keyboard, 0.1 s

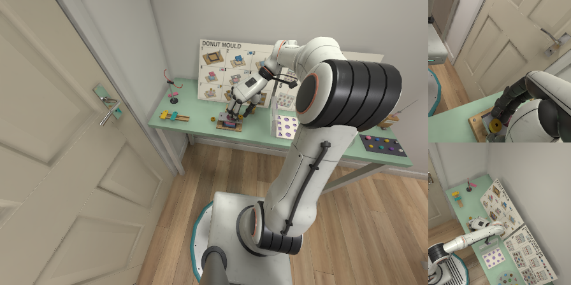R 132 512 499, -6 100 -2, -92 -7 -39, 30, tips 22 41 176, 34 92 178, 9 93 178, -14 57 94, -30 56 85. Base. Camera 584, 0 83 55, 100 0 0

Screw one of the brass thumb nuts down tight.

> x6 thumb -1 4 0 index 0 -4 0 middle 0 -6 0
